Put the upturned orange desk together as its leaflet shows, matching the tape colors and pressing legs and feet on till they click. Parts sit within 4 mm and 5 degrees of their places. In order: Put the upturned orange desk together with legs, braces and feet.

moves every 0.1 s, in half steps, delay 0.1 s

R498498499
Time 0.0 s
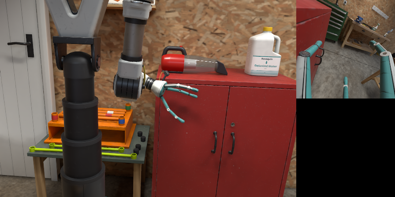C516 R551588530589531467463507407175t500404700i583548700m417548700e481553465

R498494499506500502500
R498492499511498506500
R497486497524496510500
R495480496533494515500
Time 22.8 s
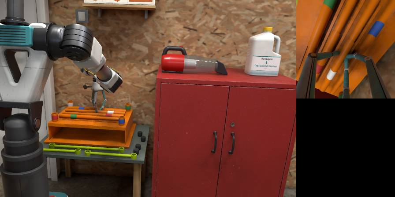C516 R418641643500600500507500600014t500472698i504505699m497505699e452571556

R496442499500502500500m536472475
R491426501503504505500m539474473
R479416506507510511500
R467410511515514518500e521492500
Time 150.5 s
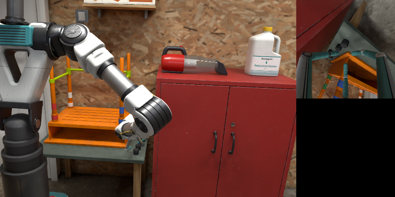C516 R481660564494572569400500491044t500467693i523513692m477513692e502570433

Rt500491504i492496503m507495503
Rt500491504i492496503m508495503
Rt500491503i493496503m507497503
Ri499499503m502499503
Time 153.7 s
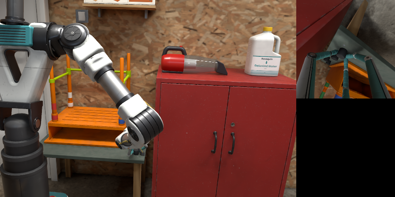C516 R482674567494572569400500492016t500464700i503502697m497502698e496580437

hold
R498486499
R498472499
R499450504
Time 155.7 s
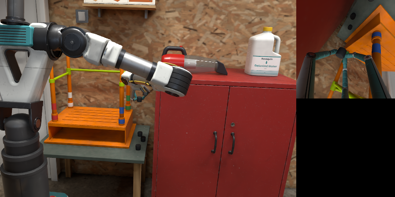C516 R483607609494572569400499493017t500462701i503499696m497499696e524551476

R486366575
R483362572500498500500
R482362570
R481360567
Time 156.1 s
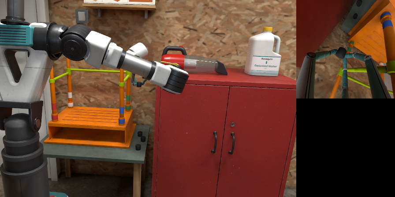C516 R481585623494572569400498493017t500462701i503499696m497499696e523552489

R481360567500498500500
R476362570
R473364571500498500500
R465372577
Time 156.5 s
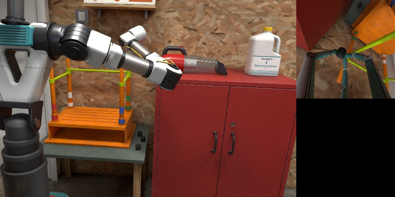C516 R479564634493572569400498492017t500462701i503499696m497499696e519552507

R459380583499500497500
R449390593
R441400599497502495500
R441412592
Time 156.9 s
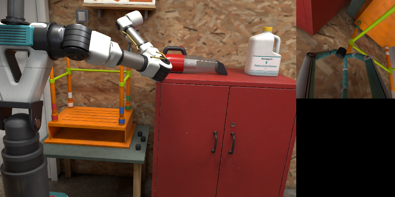C516 R473546647493573568400498492017t500462701i503499696m497499696e510547528

R447428582497502495500
R461462557499502497500
R477492533
R489508513
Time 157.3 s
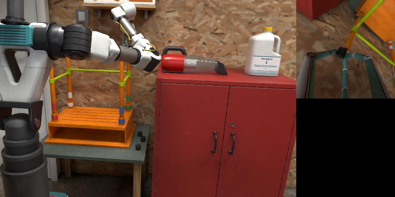C516 R465536660495575566400500493017t500462701i503499696m497499696e498540545

hold
hold
hold
hold
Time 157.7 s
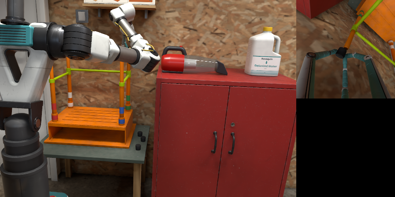C516 R464538661495574567400500493017t500462701i503499696m497499696e497540546

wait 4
R497496497
hold
hold
R494498498498500499500
R490500499496500499500
R485502500494500498500
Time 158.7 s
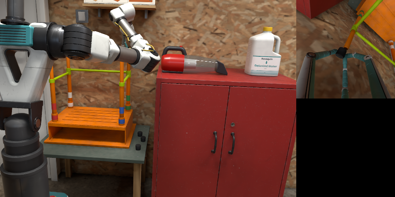C516 R464538661495574567400500493017t500462701i503499696m497499696e497540546

R483502501494500498500
R484502499495500496500
R488506498
R492510498
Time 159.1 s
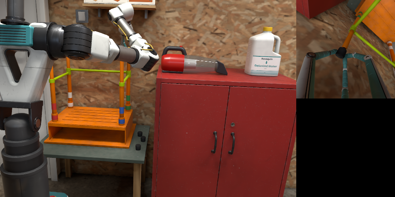C516 R462539661496576565400501493017t500462701i503499696m497499696e495539548

R496512499
R499514497
R499512497
R499512497
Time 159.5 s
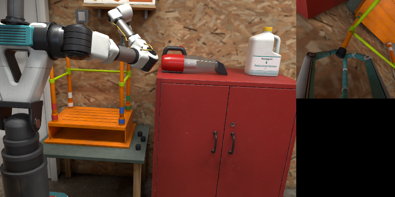C516 R462541661497577564400501493017t500462701i503499696m497499696e495540548

R498516499
R498518499i497501500m505502499
R498518499i495502500m507503499
R497512497i494501500m510502498
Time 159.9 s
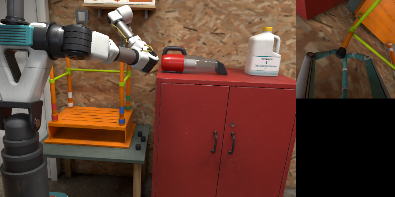C516 R462543661497577564400502493017t500462701i503499696m497499696e495541547

R493514496i490495497m512495496
R490516497i493494497m514488494
R490520497i495494497m507491496
R490522497i495493497m506490496
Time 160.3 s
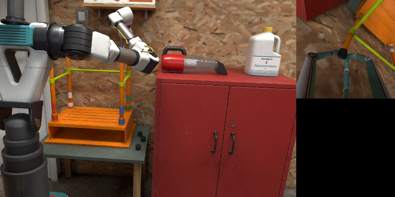C516 R463545661497576565400502494018t500467700i504505699m497506698e496542546

R496496499500500500500i496495497m508486493
Ri495493496m510483492
Ri493490495m512481491
R497488497i490487494m513480491
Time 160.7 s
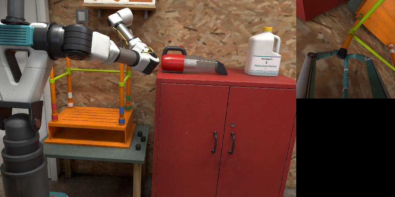C516 R463546661498576564400502494017t500466700i503504697m496504698e496543546

Ri488484492m513480490
hold
hold
R499488496
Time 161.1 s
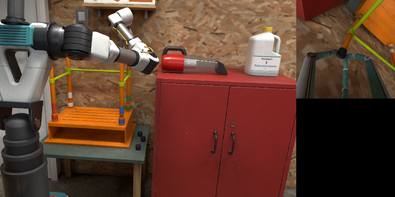C516 R463546661497577564400502493015t500464700i502501697m497501697e496543546

R499486496
Ri497499499m504499498
R499484496i495498498m506498497
Ri492496497m508496496
Ri488491495m511490494
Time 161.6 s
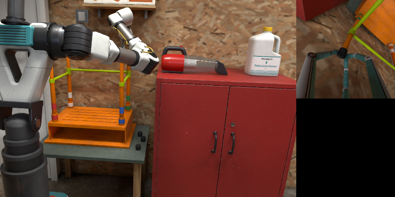C516 R463546661497577564400502494017t500466700i504505698m497505698e496543546

Ri486487493m513485492
Ri487488494m513481491
Ri493493496m509489495
Ri494496497m507492496
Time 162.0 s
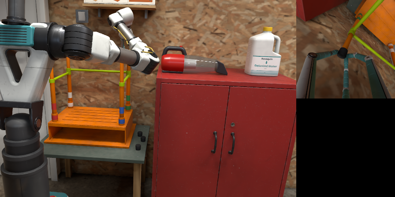C516 R463546661497577564400501494017t500466700i505503698m497504698e496543546

Ri495497498m510489494
R495488494i493494497m512485492
Rt500484500i505502499m498496497
Rt500482500i506504499m490501498
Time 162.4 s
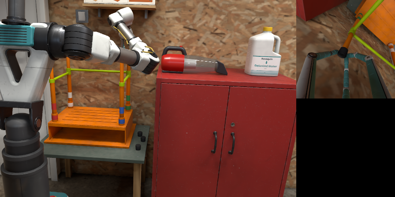C516 R463545662497576564400501494018t500466700i506504699m498504698e496542546

Rt500481500
Rt500490499i504503501m488508502
Rt500501499m495505503
Rt500506499i501500501m499502503
